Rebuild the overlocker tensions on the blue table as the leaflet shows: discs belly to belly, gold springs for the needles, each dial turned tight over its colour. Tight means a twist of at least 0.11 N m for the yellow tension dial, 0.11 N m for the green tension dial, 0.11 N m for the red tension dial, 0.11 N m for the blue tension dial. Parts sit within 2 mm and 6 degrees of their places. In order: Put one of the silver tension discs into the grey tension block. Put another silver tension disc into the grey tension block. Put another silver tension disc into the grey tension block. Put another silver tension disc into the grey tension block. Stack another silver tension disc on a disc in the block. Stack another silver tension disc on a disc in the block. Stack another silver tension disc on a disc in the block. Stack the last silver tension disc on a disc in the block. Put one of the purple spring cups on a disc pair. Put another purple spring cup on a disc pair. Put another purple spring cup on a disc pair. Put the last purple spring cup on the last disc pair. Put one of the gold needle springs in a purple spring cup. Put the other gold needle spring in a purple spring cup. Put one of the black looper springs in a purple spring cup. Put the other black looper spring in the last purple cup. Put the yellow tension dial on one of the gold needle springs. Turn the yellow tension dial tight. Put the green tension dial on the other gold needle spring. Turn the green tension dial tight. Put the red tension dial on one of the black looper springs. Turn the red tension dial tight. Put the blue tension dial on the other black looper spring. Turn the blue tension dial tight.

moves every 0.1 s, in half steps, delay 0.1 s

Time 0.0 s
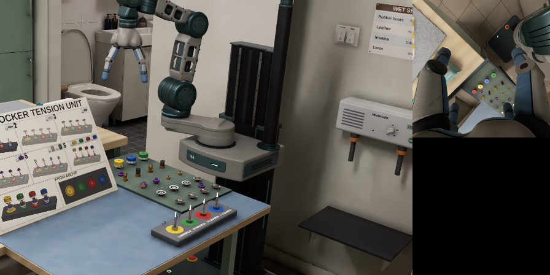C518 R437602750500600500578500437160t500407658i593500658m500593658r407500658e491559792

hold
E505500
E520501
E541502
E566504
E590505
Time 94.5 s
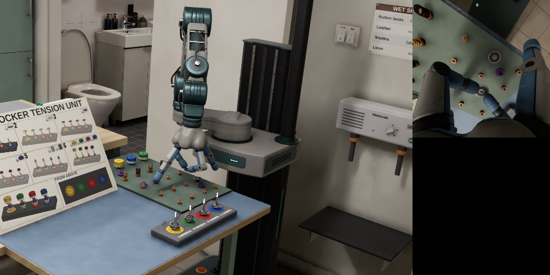C518 R498658674499600499564500423017t500483627i611500649m500518628r389500649e496550732

R517444424501476498500
R521464407500476500500r501500500
R523480398502476501500
R525492395502476501500
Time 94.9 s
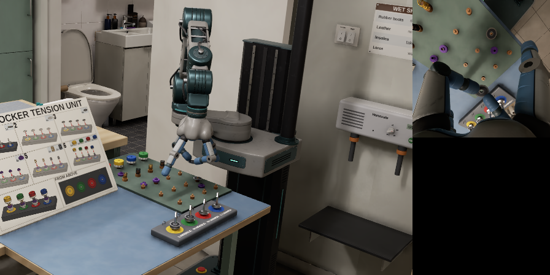C518 R502649656500600500576500435017t500483627i609500650m500518628r390500649e496552721

R525498395500474500500
R524504396498474499500e512540412
R523506398498476499500
R521512407499478502500
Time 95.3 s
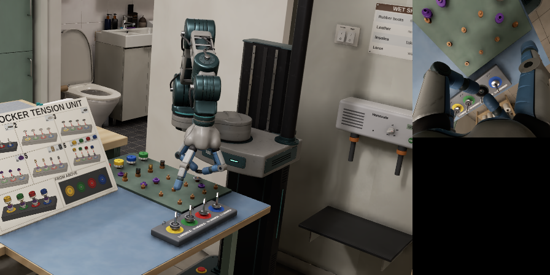C518 R508649635500600500587500450017t500483627i609500650m500518628r391500649e499559701

R518520420499482502500
R513526439497486500500
R508528461497488500500
R506526477498492499500
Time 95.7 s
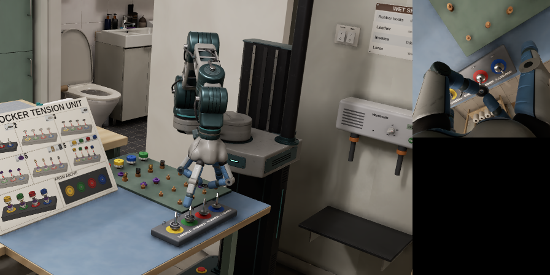C518 R511654621500600500592500461017t500483627i609500650m500518628r391500649e502566689

R503522490
R500518497
R499512502499500502500
R500506500
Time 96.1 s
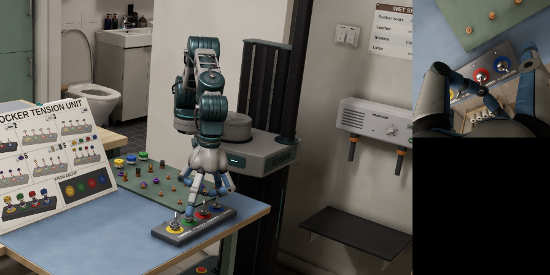C518 R511658620500600500593500462017t500483627i609500650m500518628r391500649e502567687

R500502500
hold
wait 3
R499502502
R499504502
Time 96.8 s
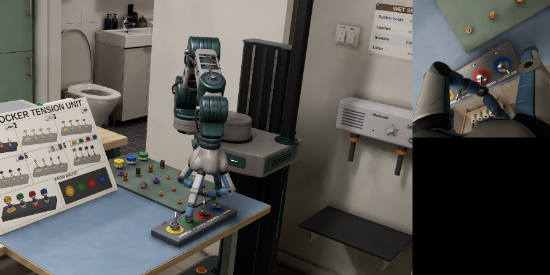C518 R511658620500600500593500462017t500483627i609500650m500518628r391500649e503567687

R499506502
R500508500
R500510500
R500510500
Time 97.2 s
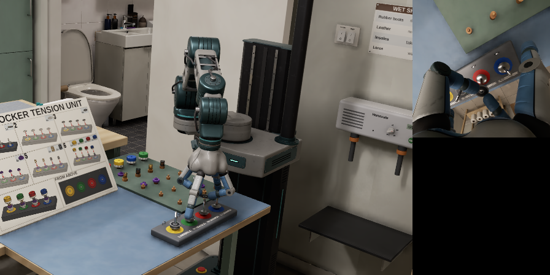C518 R511660620500600500593500462017t500483627i609500650m500518628r391500649e503568686

hold
hold
hold
R499510502i501500499m500498498
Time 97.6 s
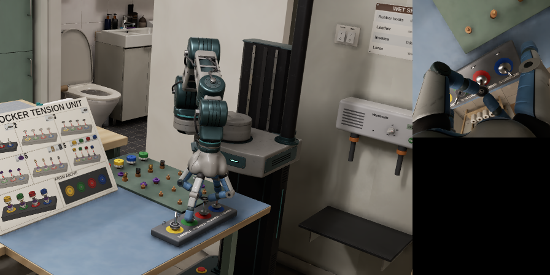C518 R511661620500600500593500462017t500483627i609500650m500518628r391500649e503568686

R499520502t500501500i502500498r498500499
R500530500i504500497m500498499r496500498
R500534500i505500497r495500497
R499536502t500501500i505500497m500499501r495500497
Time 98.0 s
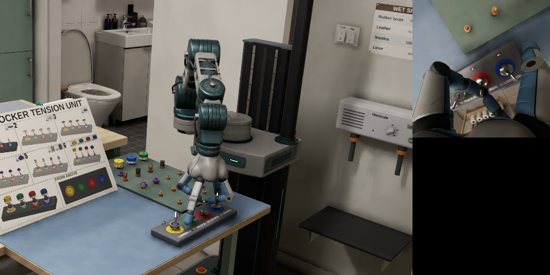C518 R511666620500600500593500462017t500483628i613500647m500519627r387500647e503570685

R500524500i504500497r496500497
R502508501i503500497r497500497
Ri503500497r496500497
Ri503500498r496500496
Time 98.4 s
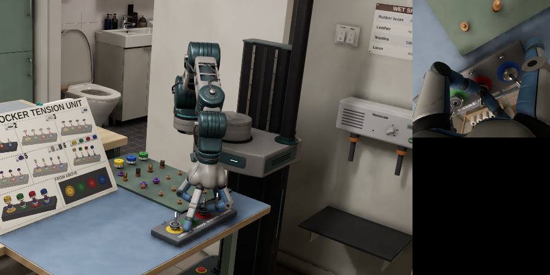C518 R511669620500600500593500462017t500483628i617500644m500518628r382500644e503571684

hold
hold
Rt500499499i501500499m500500499
Rt500495500i502500498m500504500r498500498
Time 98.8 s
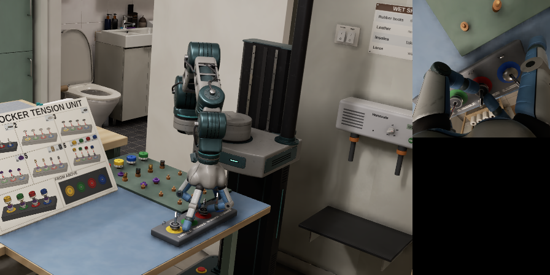C518 R511669620500600500593500462017t500482628i619500643m500518628r379500641e503571684

Rt500491500i504500496m500508500r497500497
Rt500490500i504500496m500509500
Rm500507500
Rt500497500
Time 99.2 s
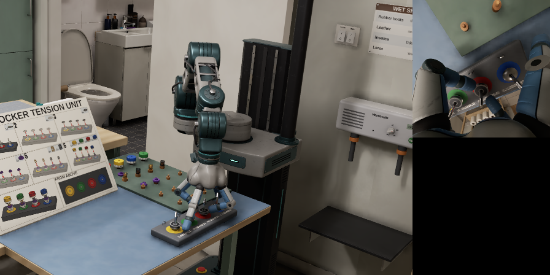C518 R511669620500600500593500462036t500472627i623500639m500527628r377500639e503571684

Ri501500499
hold
R500494500
R499482502
R499462502
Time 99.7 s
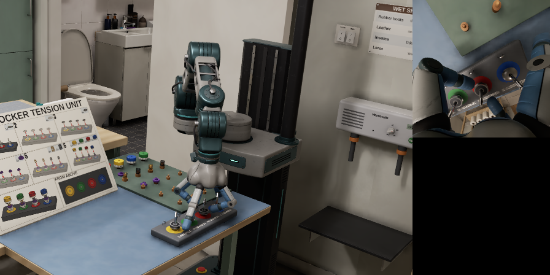C518 R511667620500600500593500462038t500472627i624500638m500528628r376500639e503571684

R498442499
R501434506
R499436520
R498448544
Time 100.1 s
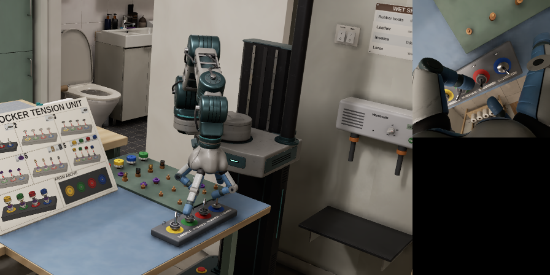C518 R511655622500600500593500462038t500472627i624500638m500528628r376500639e502565689

R495460573
R494474597500500500500e486464591
R494486610
R494494613
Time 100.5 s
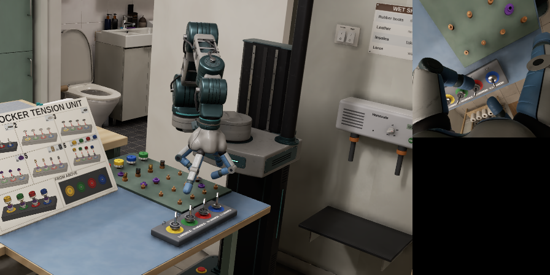C518 R509649640499600499593500462038t500472627i624500638m500528628r376500639e500557707

R495498612
R495500612
R493502615
R494506613
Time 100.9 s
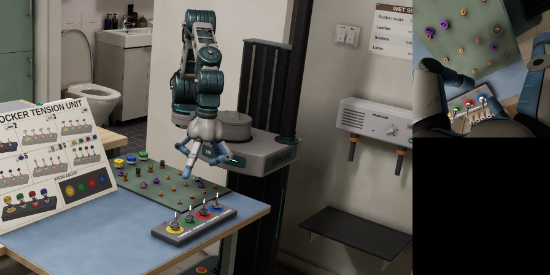C518 R508649663499600499593500462038t500472627i624500638m500528628r376500639e498550727

R495514612500500500500
R495526599
R496540582
R498548554
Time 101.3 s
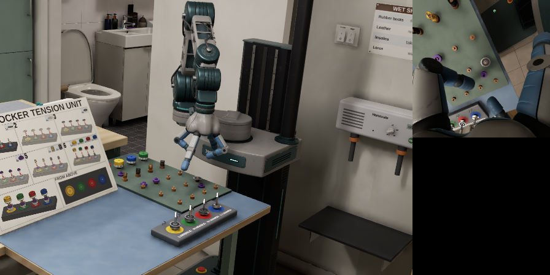C518 R507654684499600498593500462038t500472627i624500638m500528628r376500639e497546743

R498546532
R499540514
R501530506
R500520500
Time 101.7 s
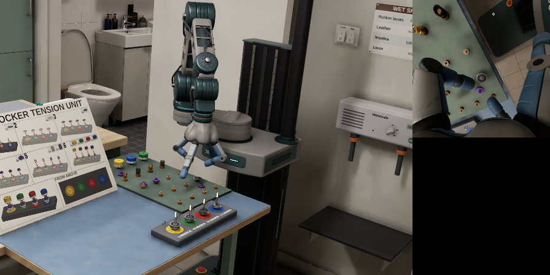C518 R506662688499600499593500462038t500472627i624500638m500528628r376500639e498547741

R500512500
R500506500
hold
hold
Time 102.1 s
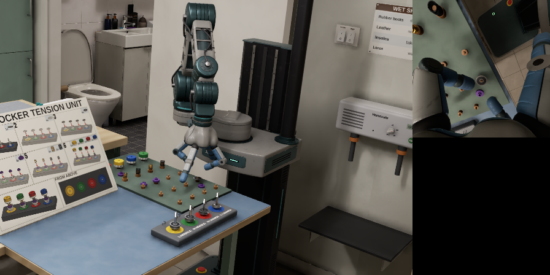C518 R506664688499600499593500462038t500472627i624500638m500528628r376500639e498548739

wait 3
R500514500
R500526500e505512484
R500536500e507516478
R500538500
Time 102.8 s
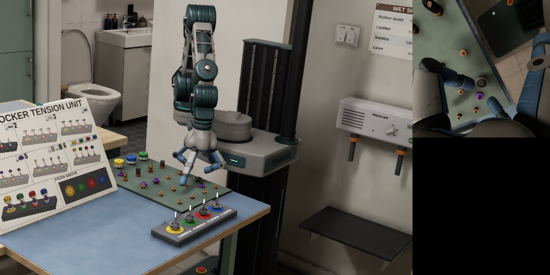C518 R506669688499600499593500462038t500472627i624500638m500528628r376500639e499550736

R498532499
R498522499
R500510500
hold
